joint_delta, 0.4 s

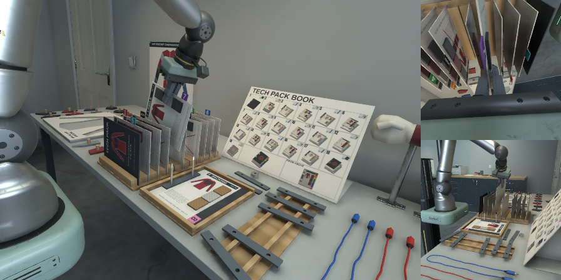R joints -5 9 -9 111 28 71 -104, 445 73 227, -10 44 -89, -99 2 12, 6. Torso joints 503. Camera 12 -493 349, 71 62 -33, 68 -73 8

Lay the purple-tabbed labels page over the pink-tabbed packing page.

R653620402421676756385494
